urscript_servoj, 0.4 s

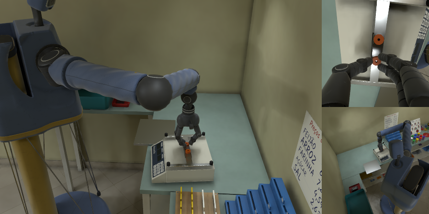R joints 110 69 -123 118 -74 -1 -21, 606 -483 129, 1 0 -100, -92 39 -1, 12, tips 0 -18 176, 15 16 177, -15 17 177. Torso joints 746. Base. Camera -79 -1553 1048, 39 78 -49, 89 -45 -1
servoj([1.9162, 1.2059, -2.1507, 2.0525, -1.2860, -0.0212, -0.3633])
rq_move(234)
set_thumb([0.000, -0.018, 0.176])
set_index([0.015, 0.016, 0.177])
set_middle([-0.015, 0.017, 0.177])
set_torso([0.746])
set_base([0.000, 0.000, 0.0000])

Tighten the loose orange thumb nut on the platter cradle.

servoj([1.8853, 1.2177, -2.1067, 2.0565, -1.3064, -0.0333, 0.4110])
rq_move(255)
set_thumb([0.000, -0.009, 0.172])
set_index([0.015, 0.011, 0.175])
set_middle([-0.015, 0.011, 0.174])
set_base([0.000, 0.000, 0.0002])
